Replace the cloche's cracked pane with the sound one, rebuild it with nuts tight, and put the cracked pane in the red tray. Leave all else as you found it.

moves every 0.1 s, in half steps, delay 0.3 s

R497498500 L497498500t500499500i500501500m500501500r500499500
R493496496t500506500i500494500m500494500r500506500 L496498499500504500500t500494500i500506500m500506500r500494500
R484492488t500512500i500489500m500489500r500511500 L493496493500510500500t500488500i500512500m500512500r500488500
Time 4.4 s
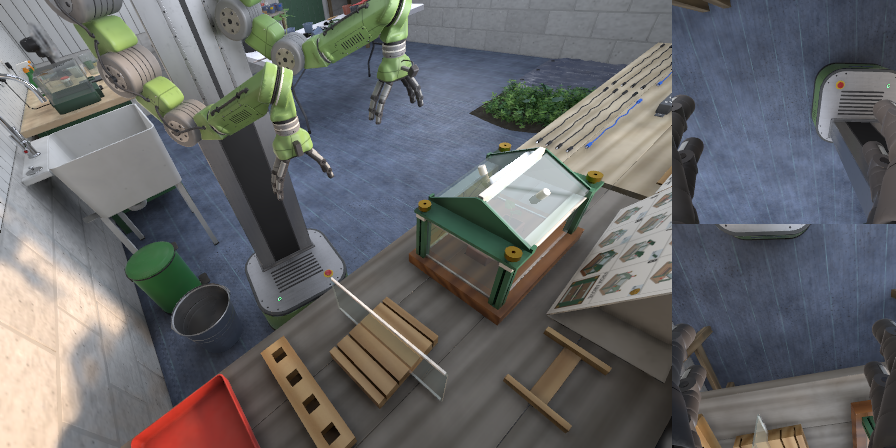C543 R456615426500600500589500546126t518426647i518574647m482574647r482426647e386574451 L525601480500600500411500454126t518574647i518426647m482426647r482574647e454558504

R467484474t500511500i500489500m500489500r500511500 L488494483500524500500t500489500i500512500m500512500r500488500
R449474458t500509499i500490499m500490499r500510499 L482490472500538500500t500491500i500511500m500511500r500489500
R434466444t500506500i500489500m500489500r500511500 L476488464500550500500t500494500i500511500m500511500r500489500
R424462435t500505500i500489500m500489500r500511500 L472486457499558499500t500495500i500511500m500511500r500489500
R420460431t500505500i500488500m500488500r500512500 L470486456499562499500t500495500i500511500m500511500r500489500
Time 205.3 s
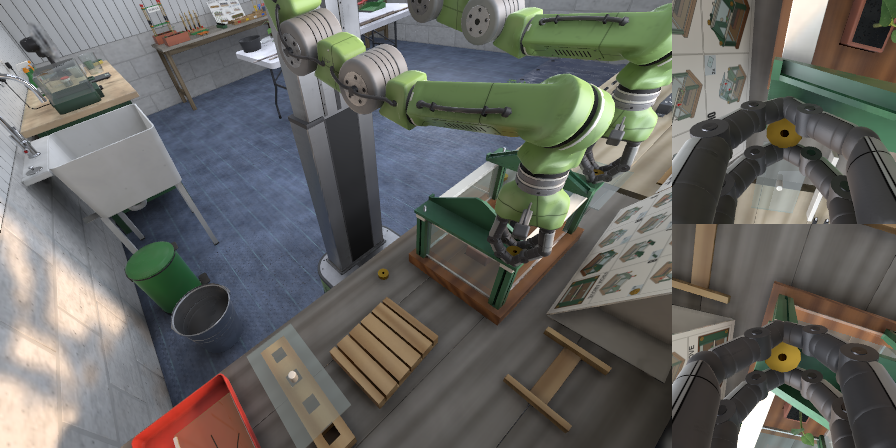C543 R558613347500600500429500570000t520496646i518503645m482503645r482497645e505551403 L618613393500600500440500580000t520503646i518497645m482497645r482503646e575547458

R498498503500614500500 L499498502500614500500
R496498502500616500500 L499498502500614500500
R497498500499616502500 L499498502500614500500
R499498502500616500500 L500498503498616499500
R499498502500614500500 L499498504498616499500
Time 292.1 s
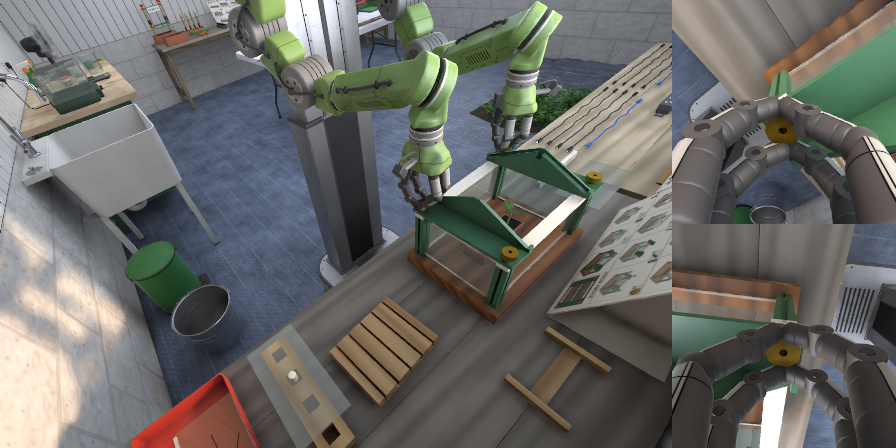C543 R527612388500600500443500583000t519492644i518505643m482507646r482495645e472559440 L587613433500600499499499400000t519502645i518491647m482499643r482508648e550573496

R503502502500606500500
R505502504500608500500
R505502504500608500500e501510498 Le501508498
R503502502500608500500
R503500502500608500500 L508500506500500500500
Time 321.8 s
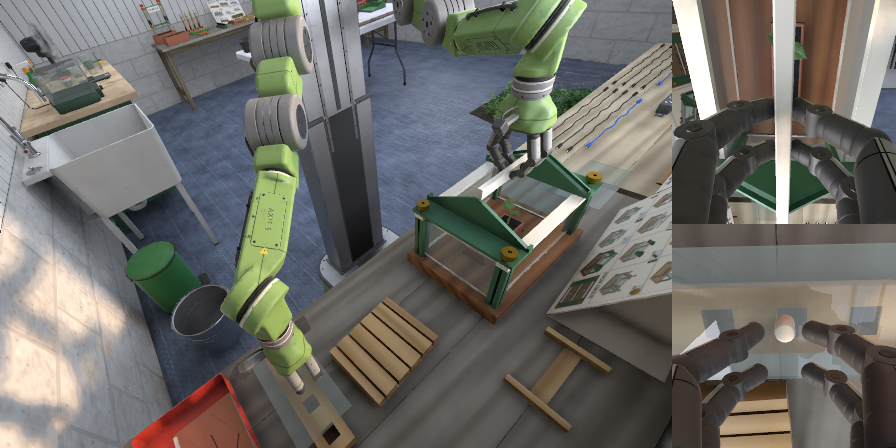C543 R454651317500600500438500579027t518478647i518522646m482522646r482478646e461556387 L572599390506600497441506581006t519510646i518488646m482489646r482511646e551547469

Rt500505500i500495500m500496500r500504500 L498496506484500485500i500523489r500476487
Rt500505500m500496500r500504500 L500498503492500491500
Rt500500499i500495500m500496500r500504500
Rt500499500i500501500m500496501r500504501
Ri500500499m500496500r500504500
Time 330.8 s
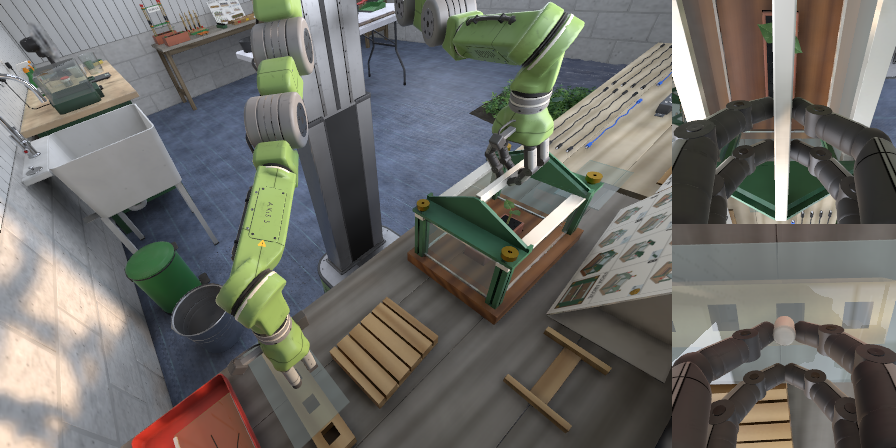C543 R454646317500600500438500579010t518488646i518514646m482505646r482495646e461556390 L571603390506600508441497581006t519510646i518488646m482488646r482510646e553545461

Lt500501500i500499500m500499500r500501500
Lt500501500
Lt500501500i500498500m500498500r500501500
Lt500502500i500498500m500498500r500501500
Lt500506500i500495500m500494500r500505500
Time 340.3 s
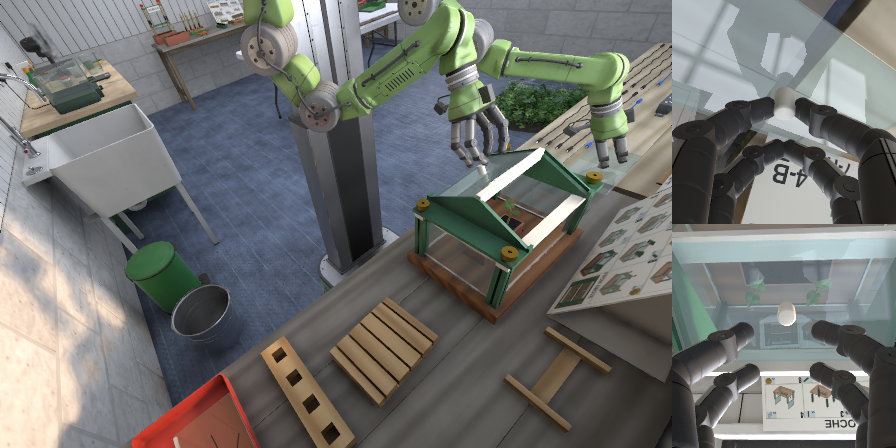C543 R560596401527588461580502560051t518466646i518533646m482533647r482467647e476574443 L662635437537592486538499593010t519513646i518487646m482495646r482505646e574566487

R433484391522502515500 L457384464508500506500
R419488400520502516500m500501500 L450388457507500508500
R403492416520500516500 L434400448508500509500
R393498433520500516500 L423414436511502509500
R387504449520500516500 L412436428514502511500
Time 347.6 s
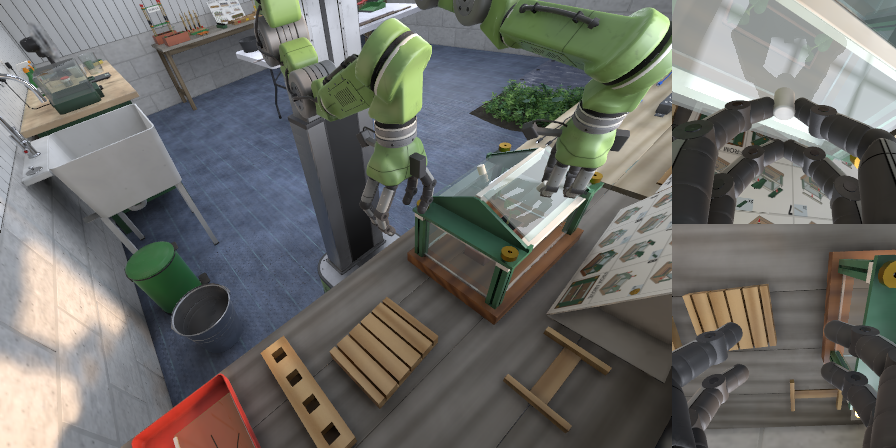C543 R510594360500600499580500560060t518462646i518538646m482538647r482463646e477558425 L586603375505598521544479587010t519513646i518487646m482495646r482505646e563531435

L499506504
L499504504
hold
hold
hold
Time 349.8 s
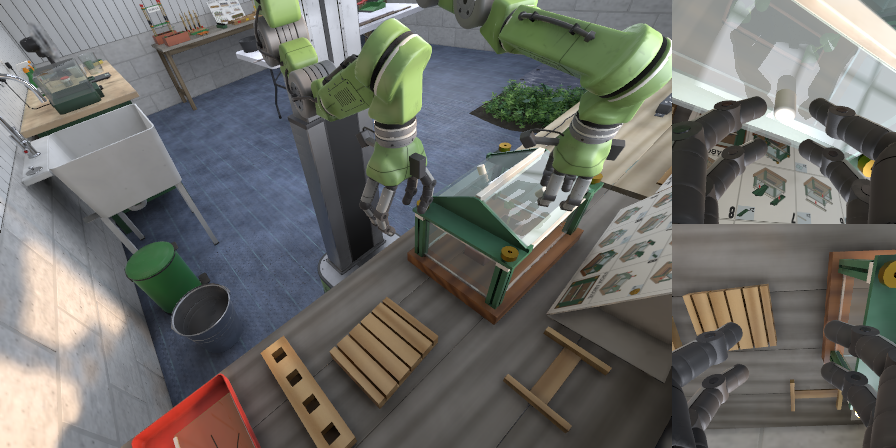C543 R510594360500600500580500560060t518462646i518538646m482538647r482463646e477558425 L586606374505598521544479587030t518526647i518479646m482479646r482520647e563532435

L498470499t500501501
L498454496t500496500e500484497
L504452511497500500500t500503499i500492500m500492500r500508500e502504514
L517462539496500502500t500510499i500486500m500487500r500514500
L531476573494500501500t500514499i500484500m500484500r500516500
L543482598493500502500t500508500
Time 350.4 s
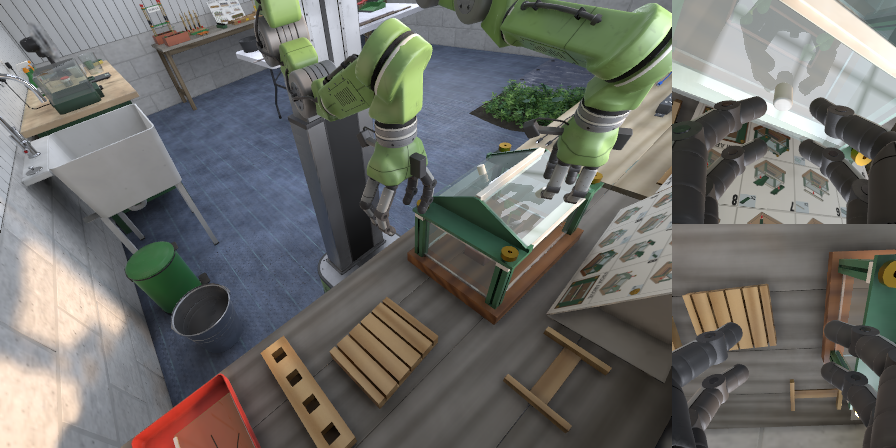C543 R510594360500600500580500560060t518462646i518538646m482538647r482463646e477558425 L586599374505598520544480587032t518526647i518478647m482478646r482522647e563530436

L547484611493500502500t500503500
L551486617492500504500
L549490618493500502500
L549494615493500502500
L549498613495500503500
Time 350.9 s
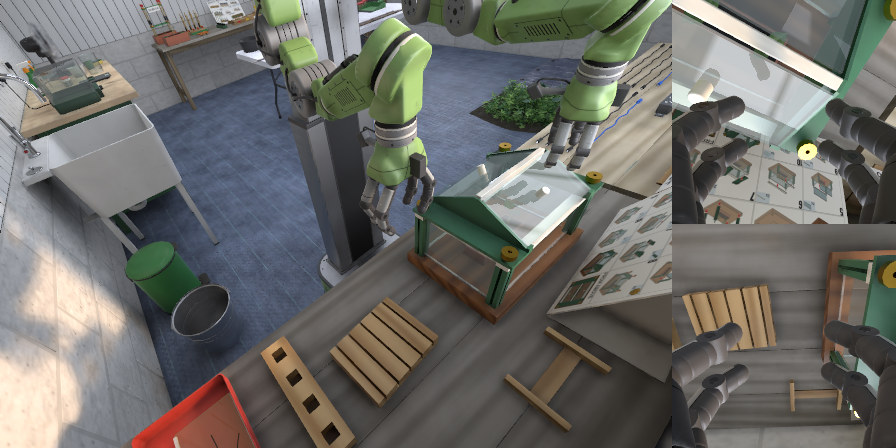C543 R510594360500600500580500560060t518462646i518538646m482538647r482463646e477557425 L596594397503599512545487588060t518538647i518463646m482462646r482537647e564541460

L550500614495500503500
L549502613493500502500
L545504607493500502500e492526562
L538506594496500502500
L532506576496500502500
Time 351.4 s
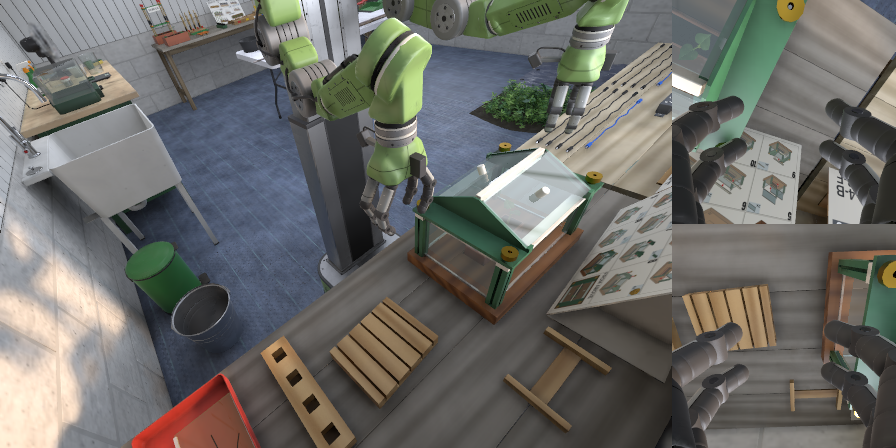C543 R510594360500600500580500560060t518462646i518538646m482538647r482463646e477557425 L609593425501600504545496589060t518538647i518462646m482462646r482537647e562548482

L523502554
L514502537500500500500
L507500521500500500500
hold
hold
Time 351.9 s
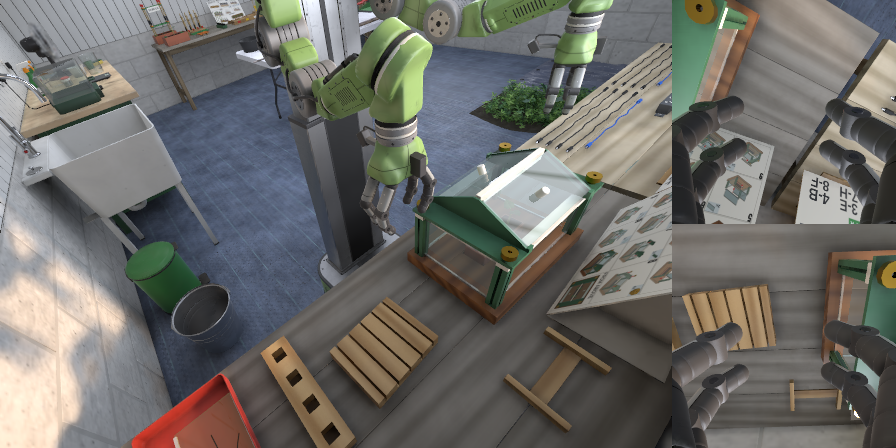C543 R510594360500600499580500560060t518462646i518538646m482538647r482463646e477558425 L616594442500600500546500589060t518538647i518462646m482462646r482538647e561551492

L499500502
hold
R505498504t500506500i500495500m500494500r500505500
R516498505500502503500t500511500i500489500m500489500r500511500
R535496507499506504500t500512500i500488500m500488500r500512500e516490492
R557492512498510503500t500503499i500495499m500495499r500505499e525482491
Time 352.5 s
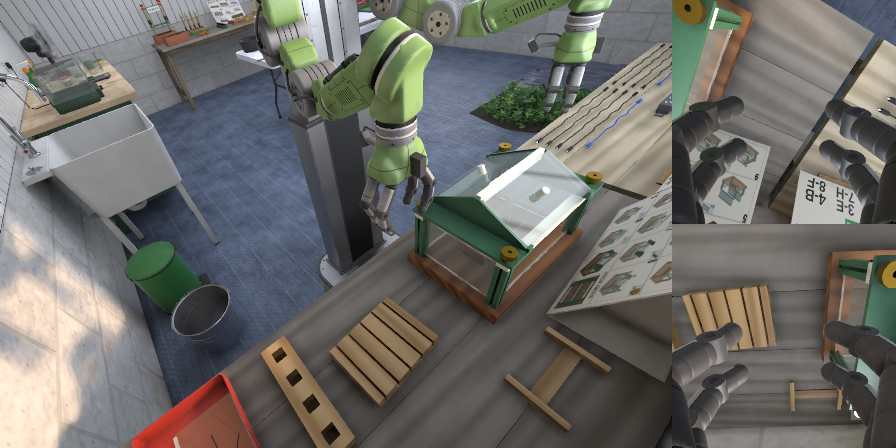C543 R511594360500600499580500560058t518463646i518537646m482537647r482463646e477558425 L617594443500600500546500589060t518538647i518462646m482462646r482538647e561552492

R580492515496514505500t500508498i500487497m500487497r500513497
R598494519497518508500t500502500i500498500m500498500r500502500
R609496520497520508500t500505500i500493499m500493499r500507499
R613496521495520506500t500499502i500503502m500503502r500497502
R613498521495520506500t500499501m500503501r500497501
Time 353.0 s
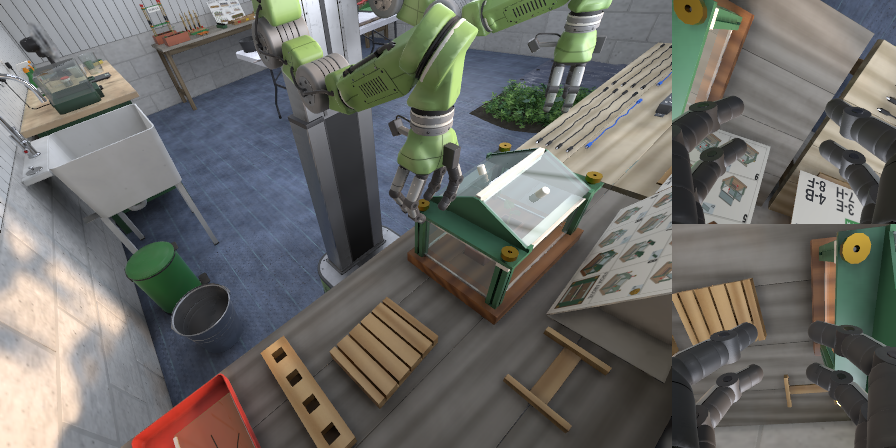C543 R527593363495600498586506551030t518476645i518522645m482522645r482478645e485555422 L617594443500600500546500589060t518538647i518462646m482462646r482538647e561551492

R613496521497520508500
R613498521497520508500t500499500
R613498521498520506500
R606504520498518506500
R599510517496516505500
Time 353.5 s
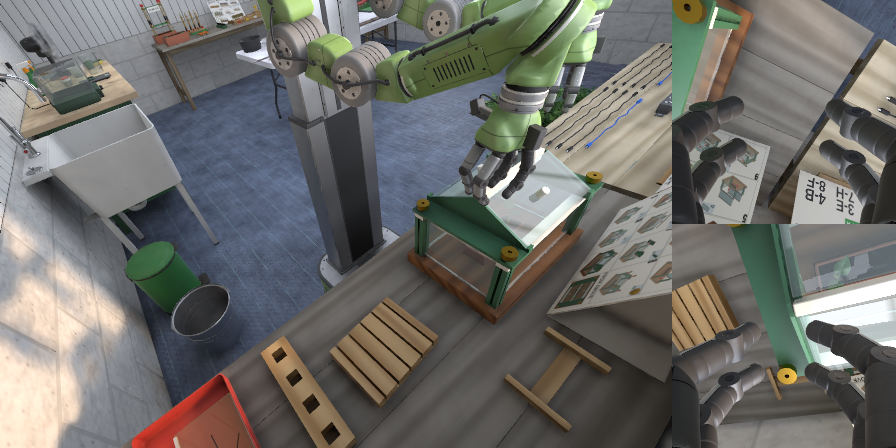C543 R557593368485599497593515534033t518475647i518525647m482525647r482475646e506550415 L617594443500600500546500589060t518538647i518462646m482462646r482538647e560551492

R583516515498514503500
R567516512499512502500
R547514509500508500500
R526508505498506499500
R510504503
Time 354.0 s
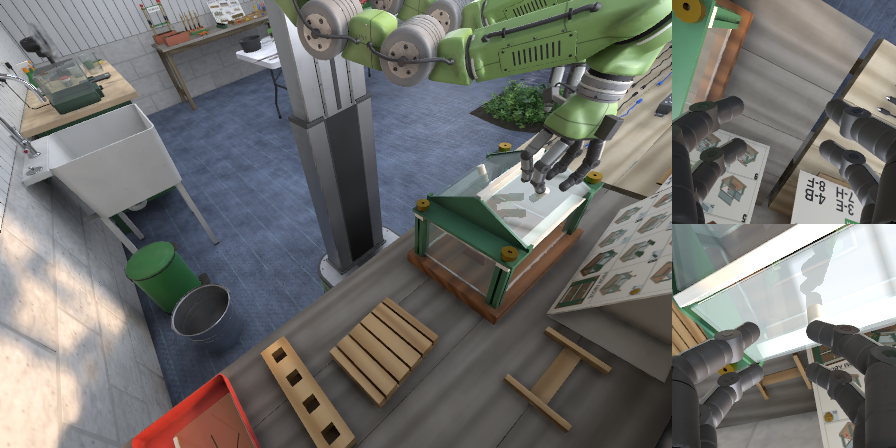C543 R581596372478598498595522521034t518475647i518525647m482525647r482475646e527542411 L617594443500600500546500589060t518538647i518462646m482462646r482538647e560551492

R502502501
hold
hold
hold
hold
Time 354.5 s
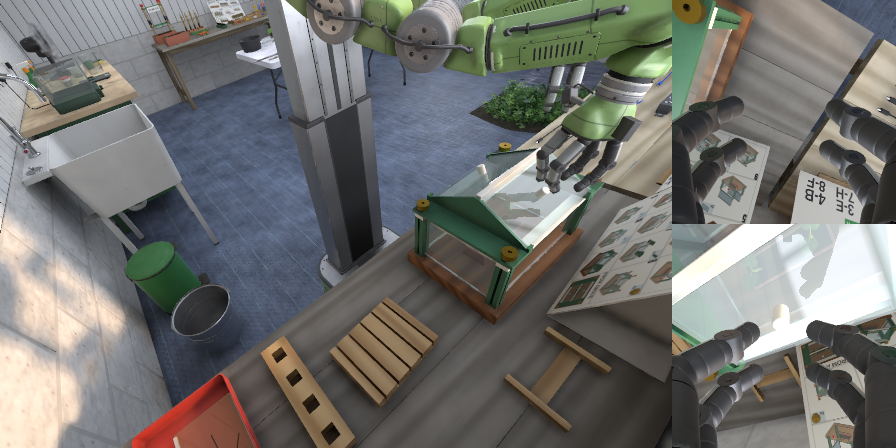C543 R586598373478598498596522518034t518475647i518525647m482525647r482475646e531538411 L617594444500600500546500589060t518538647i518462646m482462646r482538647e560551492

hold
R493498499
hold
hold
hold
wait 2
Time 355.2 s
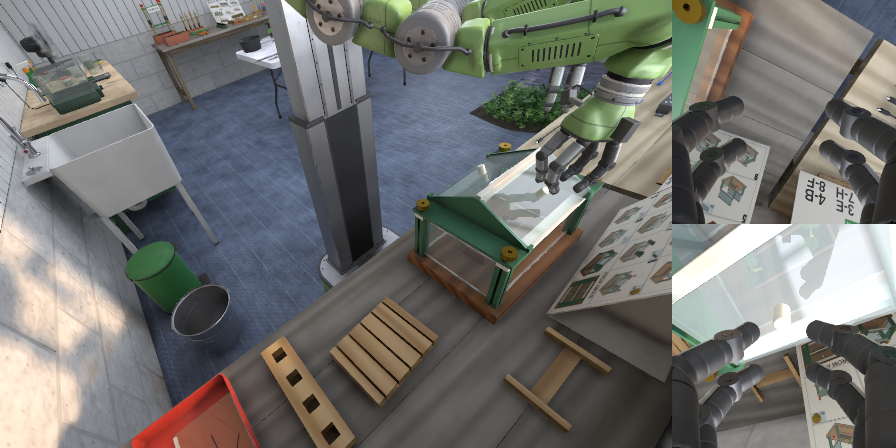C543 R585598373478598498596522518034t518475647i518525647m482525647r482475646e531539411 L617594444500600500546500589060t518538647i518462646m482462646r482538647e560551492

hold
R493508499500502500500
R488518498501504498500t500503500i500498500m500497500r500502500
R487528497t500504499i500495499m500496499r500504499
R488532498t500509497i500487496m500488496r500512496
R490528500t500502500i500497500m500498500r500502500
R492520501t500500501i500500501
R493508502t500501501i500499502m500500502r500500502
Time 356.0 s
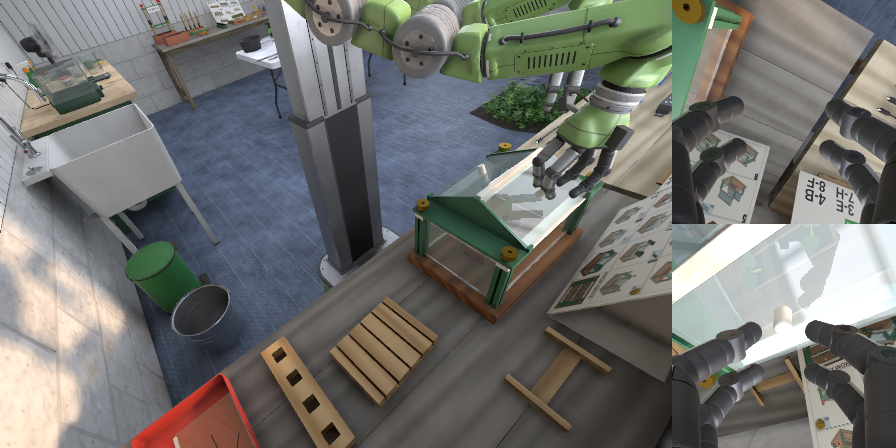C543 R584603372479598499596521516028t518478646i518522646m482522646r482478646e529541410 L617594444500600500546500589060t518538647i518462646m482462646r482538647e560551492

Rt500504501m500497501
R496500502t500504500i500496500r500504500
Rt500505500i500495500m500495500r500504500
Rt500505500i500495500m500495500r500504500
Rt500501500i500495500m500495500r500504500
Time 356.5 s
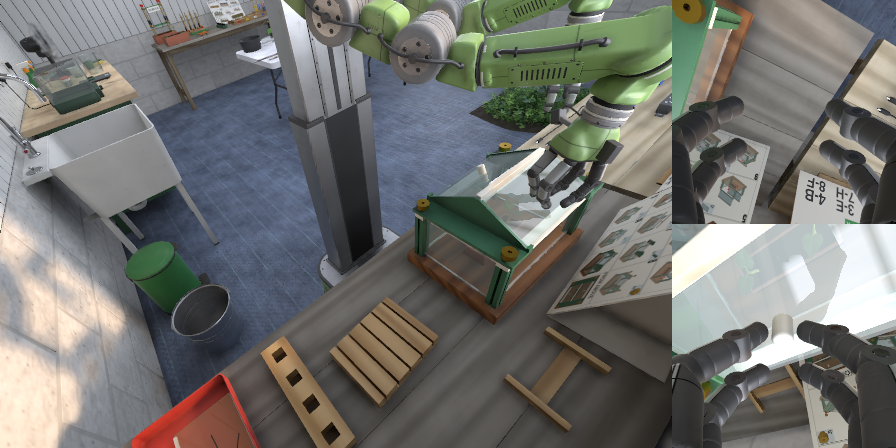C543 R583606372479598499596521516017t518483647i518516647m482518647r482482646e529543411 L617594444500600500546500589060t518538647i518462646m482462646r482538647e560551492

Rt500499500i500500499m500495500r500504501
Ri500501499m500495500r500504500
Rm500495500r500505500
Rm500495500r500506500
Rm500495500
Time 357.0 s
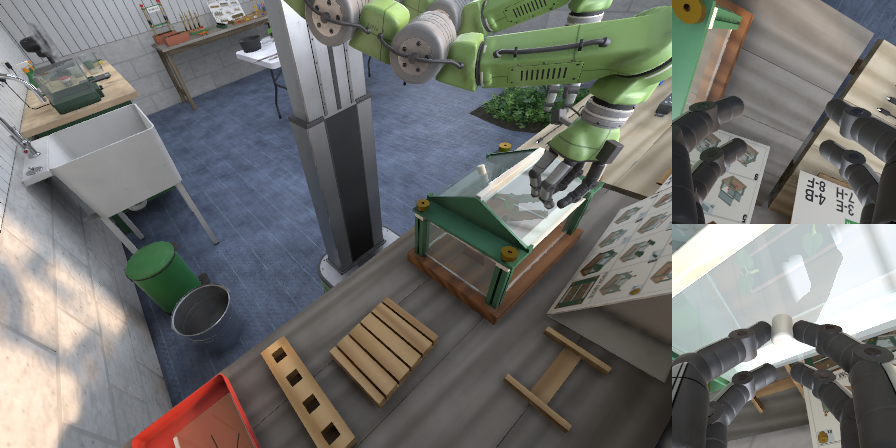C543 R583606372479598499596521516014t518484647i518514647m482511647r482487647e529543411 L617594443500600500546500589060t518538647i518462646m482462646r482538647e560551492

R494496501r500505500
R494494501498502499500t500506498i500493498m500493497r500506497
R493494499t500510497i500488496m500488494r500512494
R492496501t500510496i500486495m500487493r500512493
R494498501t500510496m500487493r500513493
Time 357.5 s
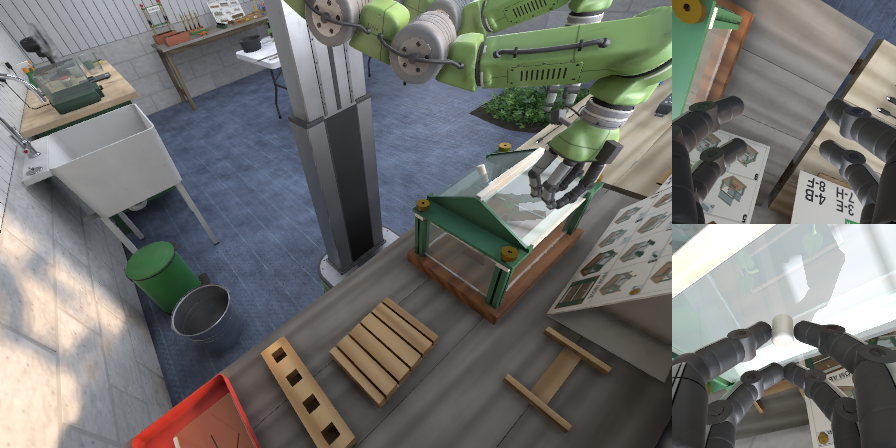C543 R583606372479598499596521516015t518484647i518515646m482506647r482493647e528543411 L617594443500600500546500589060t518538647i518462646m482462646r482538647e560551492

R496500502499500502500i500486494m500487493
R497502500498500503500i500485494m500486493r500514494
R497502500498500503500t500510496
R499502502i500484494r500514493
R498502503499500502500t500511496m500485493r500515493
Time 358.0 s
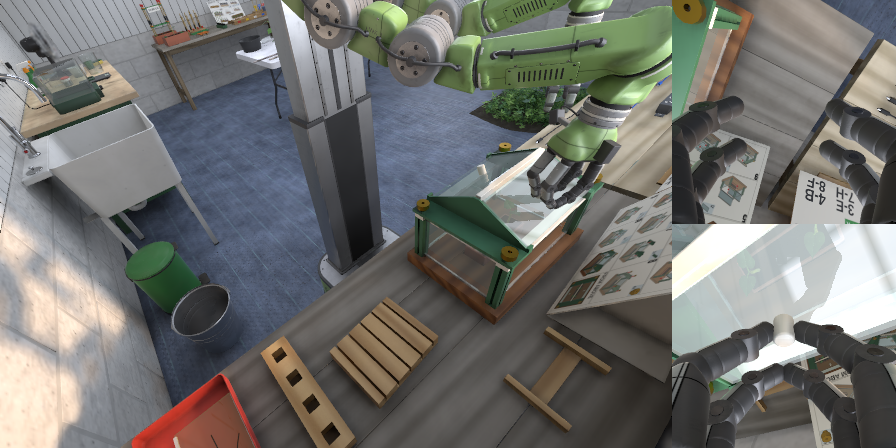C543 R582607372478598498596522515011t518487646i518514646m482505646r482494646e528544411 L617594443500600500546500589060t518538647i518462646m482462646r482538647e560551492

Ri500484493m500485492r500515492
Rt500513495i500482492m500482491r500518491
Rt500514494i500481491m500482490
Rm500481490r500518490
Rt500515493i500478490m500479488r500521489
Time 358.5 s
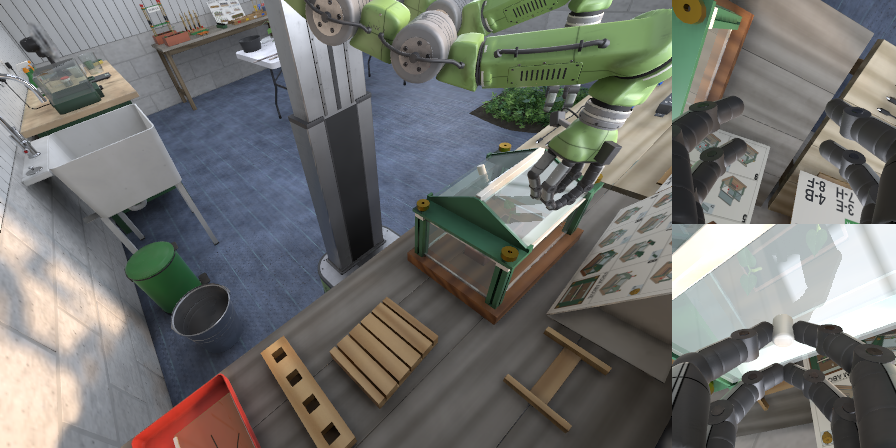C543 R583607372477597497596523515010t518487647i518513646m482504646r482494646e529543411 L617594443500600500546500589060t518538647i518462646m482462646r482538647e560551492

Rt500516493
Rt500513494i500482492m500483491r500517491
Rt500504499i500494498m500494498r500506498
Rt500499500i500501500m500501500r500499500
Rt500499500i500501500m500501500r500499500
Rt500498500i500502500m500502500r500498500
Rt500498500i500502500m500502500r500498500
Rt500494500i500506500m500507500r500493500
Rt500491500i500507500m500513500r500489500
Rt500491500i500504500r500490500
Rt500493499m500508500r500493500
hold
Rt500501500
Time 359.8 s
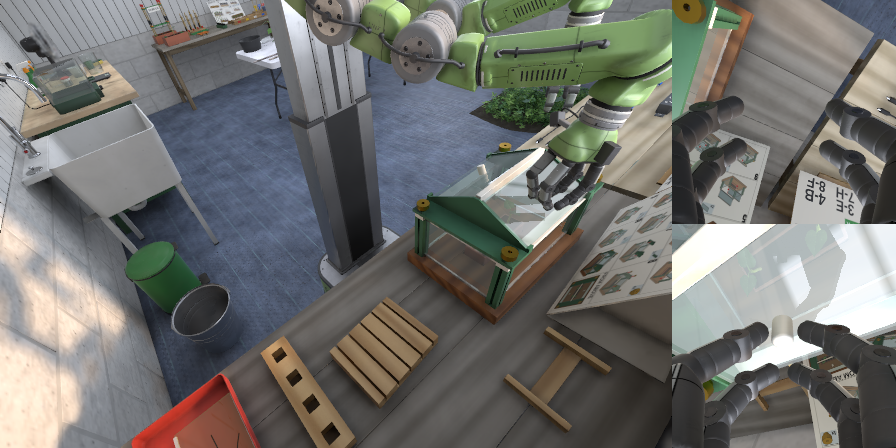C543 R583607372477597497596523515026t518478647i518520646m482515647r482484646e529543411 L617594443500600500546500589060t518538647i518462646m482462646r482538647e560551492

Rt500503501m500501500
hold
Rt500502500m500499500r500501500
R497496500t500506498i500491497m500491497r500509497
R500486500t500511497i500484495m500484495r500515495
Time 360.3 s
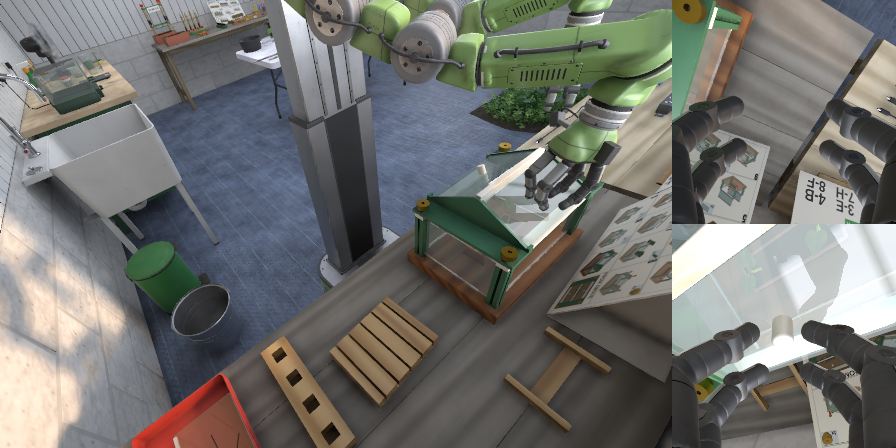C543 R583607372477597497596523515029t518476647i518521646m482521647r482479647e529543411 L617594443500600500546500589060t518538647i518462646m482462646r482538647e560551492

R502474501t500513496i500481493m500481493r500519493
R503460502t500498501i500507502m500508502r500492502
R502460501t500494502i500513504
Ri500514505r500487504
R496492502i500506501
Ri500501500
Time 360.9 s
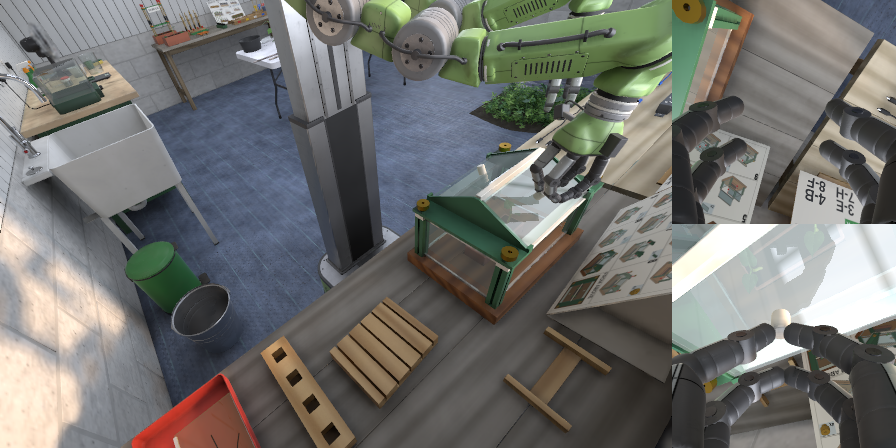C543 R584602372477597497596523515012t518484645i518512644m482511644r482488644e530540411 L617594443500600500546500589060t518538647i518462646m482462646r482538647e560551492

hold
Rt500499500i500501500m500502500r500498500
R497490500t500493500i500507500m500507500r500492500
R497478500t500488500i500512500m500513500r500487500
R475474496500500497500t500485500i500515500m500515500r500485500
R443478488501500493500r500489500
